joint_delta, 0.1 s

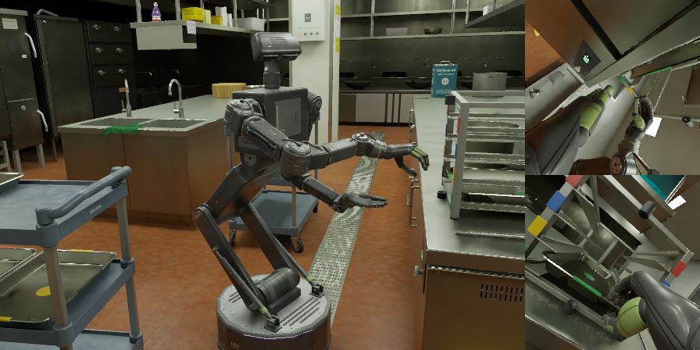R joints 70 14 -85 96 -3 -58 79, 581 100 919, 58 26 -77, 70 32 64, 25, tips 15 27 124, 21 67 125, 4 67 125, -12 68 122, -28 70 109. L joints -18 -1 -6 92 151 -49 28, 397 111 837, 37 -20 91, -81 42 42, 29, tips 55 -104 74, 26 -144 97, 4 -153 102, -18 -145 97, -40 -124 84. Torso joints 351. Base. Camera 1124 -1379 1314, -62 74 -26, 77 64 -2

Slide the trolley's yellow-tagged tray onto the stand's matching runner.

R500501500504499497500499t500500500m500500500r500499500l500500500 L498500500503500499500501t500499500i500501500m500500500r500500500l500500500 B487499482
